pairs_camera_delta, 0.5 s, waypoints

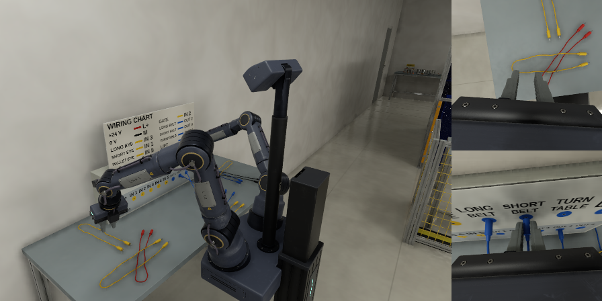R -249 44 1772, -59 49 64, 58 -29 76, 11. L -419 270 1030, -28 76 59, 74 -23 64, 26. Base. Camera 890, 2 -93 -37

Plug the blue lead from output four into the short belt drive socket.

R: position x=-10 y=-4 z=+7 rotation rx=+0.6 ry=-0.3 rz=+0.8 grip=-11 | L: position x=+0 y=+0 z=+0 | base forward=+0 left=+0 turn_left=+0.0
